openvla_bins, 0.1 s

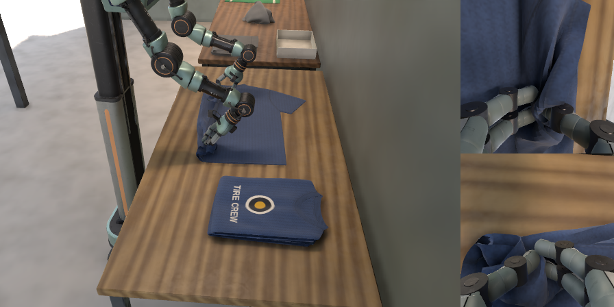R -92 -47 1591, -63 56 55, 6 -66 75, 0, tips 0 -5 142, 12 6 144, -12 7 145. L -44 -294 1934, -55 68 49, -83 -53 -20, 0, tips 0 9 143, 12 -7 144, -12 -7 144. Base. Camera 924, 0 -82 -58

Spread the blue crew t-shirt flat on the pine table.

130 128 128 128 128 128 0 128 117 134 128 137 132 128 137 132 128 128 128 128 128 128 0 128 130 129 128 126 129 128 127 129 128 128 128
